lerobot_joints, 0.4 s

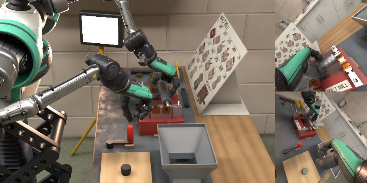R joints -26 82 43 132 89 -63 3, 415 -270 202, 0 0 -100, 82 57 0, 18, tips 15 31 124, 23 63 125, 6 64 125, -10 40 66, -21 39 60. L joints 114 21 -113 104 61 -69 93, 528 -2 128, -1 2 -100, -100 -2 1, 26, tips 16 -25 124, 22 -67 125, 6 -67 125, -10 -43 56, -22 -42 51. Torso joints 214. Base. Camera 385 -1299 858, 3 87 -49, 100 -4 0
{"right_j1.pos": -25.6, "right_j2.pos": 82.1, "right_j3.pos": 42.7, "right_j4.pos": 132.1, "right_j5.pos": 88.6, "right_j6.pos": -63.2, "right_j7.pos": 3.0, "right_grip.pos": 19, "right_thumb_x.pos": 15.2, "right_thumb_y.pos": 30.8, "right_thumb_z.pos": 124.3, "right_index_x.pos": 23.4, "right_index_y.pos": 63.4, "right_index_z.pos": 125.0, "right_middle_x.pos": 5.7, "right_middle_y.pos": 63.7, "right_middle_z.pos": 125.0, "right_ring_x.pos": -10.1, "right_ring_y.pos": 40.2, "right_ring_z.pos": 65.9, "right_little_x.pos": -21.1, "right_little_y.pos": 38.8, "right_little_z.pos": 59.5, "left_j1.pos": 114.5, "left_j2.pos": 21.4, "left_j3.pos": -113.3, "left_j4.pos": 104.0, "left_j5.pos": 61.2, "left_j6.pos": -68.6, "left_j7.pos": 93.0, "left_grip.pos": 27, "left_thumb_x.pos": 16.0, "left_thumb_y.pos": -25.5, "left_thumb_z.pos": 124.3, "left_index_x.pos": 22.3, "left_index_y.pos": -66.9, "left_index_z.pos": 125.4, "left_middle_x.pos": 6.2, "left_middle_y.pos": -66.7, "left_middle_z.pos": 124.9, "left_ring_x.pos": -10.1, "left_ring_y.pos": -43.2, "left_ring_z.pos": 55.9, "left_little_x.pos": -22.0, "left_little_y.pos": -41.6, "left_little_z.pos": 50.7, "t1.pos": 214.2, "forward.pos": 0.0, "left.pos": 0.0, "turn_left.pos": 0.0}

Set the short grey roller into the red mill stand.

{"right_j1.pos": -25.6, "right_j2.pos": 82.2, "right_j3.pos": 42.7, "right_j4.pos": 132.1, "right_j5.pos": 88.6, "right_j6.pos": -63.1, "right_j7.pos": 3.0, "right_grip.pos": 19, "right_thumb_x.pos": 15.2, "right_thumb_y.pos": 31.3, "right_thumb_z.pos": 124.3, "right_index_x.pos": 23.3, "right_index_y.pos": 63.3, "right_index_z.pos": 125.0, "right_middle_x.pos": 5.8, "right_middle_y.pos": 63.7, "right_middle_z.pos": 124.9, "right_ring_x.pos": -10.2, "right_ring_y.pos": 40.2, "right_ring_z.pos": 66.0, "right_little_x.pos": -21.6, "right_little_y.pos": 38.7, "right_little_z.pos": 59.9, "left_j1.pos": 113.1, "left_j2.pos": 21.1, "left_j3.pos": -113.9, "left_j4.pos": 103.5, "left_j5.pos": 59.7, "left_j6.pos": -68.1, "left_j7.pos": 93.7, "left_grip.pos": 12, "left_thumb_x.pos": 18.4, "left_thumb_y.pos": -56.4, "left_thumb_z.pos": 112.5, "left_index_x.pos": 20.7, "left_index_y.pos": -49.3, "left_index_z.pos": 119.4, "left_middle_x.pos": 5.7, "left_middle_y.pos": -53.8, "left_middle_z.pos": 119.8, "left_ring_x.pos": -10.2, "left_ring_y.pos": -43.4, "left_ring_z.pos": 55.8, "left_little_x.pos": -21.7, "left_little_y.pos": -41.6, "left_little_z.pos": 50.6, "t1.pos": 214.3, "forward.pos": 0.0, "left.pos": 0.0, "turn_left.pos": 0.0}
